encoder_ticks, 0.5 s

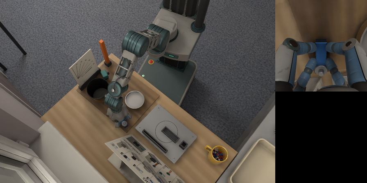R joints -5 8 39 97 0 44 -112, 642 -10 37, 0 0 -100, -33 95 0, 34, tips 0 -26 157, 27 0 157, 0 27 157, -27 0 157. Torso joints 587. Base. Camera 967 345 1405, -34 -23 -91, -46 89 -5
1993,2144,2493,3151,2045,2550,770,34,0,-26,157,27,0,157,0,27,157,-27,0,157,587,0,0,2048

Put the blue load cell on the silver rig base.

1994,2142,2468,3149,2045,2575,771,18,0,-7,147,-3,0,141,0,-1,142,2,0,141,588,0,0,2048
